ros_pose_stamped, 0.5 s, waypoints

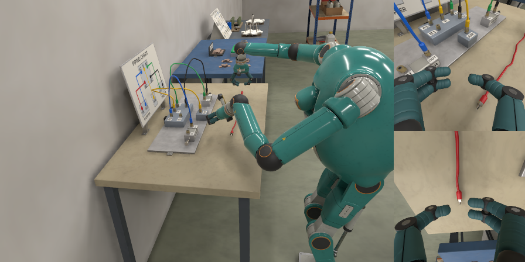R 468 -574 911, 0 -18 -98, 100 -5 1, 28, tips 0 -23 129, 12 22 130, -12 22 131. L 541 -63 937, 53 -58 -61, -75 -66 -3, 28, tips 0 23 129, 12 -22 131, -12 -22 130. Base. Camera 295 1249 1604, 22 -85 -48, -97 -21 -8
right_pose: {position: {x: 0.4676, y: -0.5735, z: 0.9107}, orientation: {x: 0.720, y: 0.688, z: -0.062, w: 0.067}}
right_gripper: {position: 0.0284}
right_thumb: {thumb_x: 0.0000, thumb_y: -0.0234, thumb_z: 0.1293}
right_index: {index_x: 0.0115, index_y: 0.0220, index_z: 0.1305}
right_middle: {middle_x: -0.0115, middle_y: 0.0221, middle_z: 0.1308}
left_pose: {position: {x: 0.5406, y: -0.0634, z: 0.9371}, orientation: {x: 0.815, y: -0.378, z: 0.406, w: 0.171}}
left_gripper: {position: 0.0285}
left_thumb: {thumb_x: 0.0000, thumb_y: 0.0235, thumb_z: 0.1292}
left_index: {index_x: 0.0115, index_y: -0.0223, index_z: 0.1308}
left_middle: {middle_x: -0.0115, middle_y: -0.0219, middle_z: 0.1302}
base: {forward: 0.0000, left: 0.0000, turn_left: 0.000}

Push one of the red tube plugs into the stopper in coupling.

right_pose: {position: {x: 0.4669, y: -0.5793, z: 0.9035}, orientation: {x: 0.692, y: 0.713, z: -0.072, w: 0.082}}
right_thumb: {thumb_x: 0.0000, thumb_y: -0.0238, thumb_z: 0.1294}
right_index: {index_x: 0.0115, index_y: 0.0221, index_z: 0.1303}
right_middle: {middle_x: -0.0115, middle_y: 0.0226, middle_z: 0.1306}
left_pose: {position: {x: 0.4989, y: -0.0717, z: 0.9264}, orientation: {x: 0.797, y: -0.564, z: 0.183, w: 0.111}}
left_gripper: {position: 0.0293}
left_thumb: {thumb_x: 0.0000, thumb_y: 0.0234, thumb_z: 0.1293}
left_index: {index_x: 0.0115, index_y: -0.0229, index_z: 0.1302}
left_middle: {middle_x: -0.0115, middle_y: -0.0218, middle_z: 0.1303}
base: {forward: -0.0005, left: -0.0006, turn_left: 0.000}
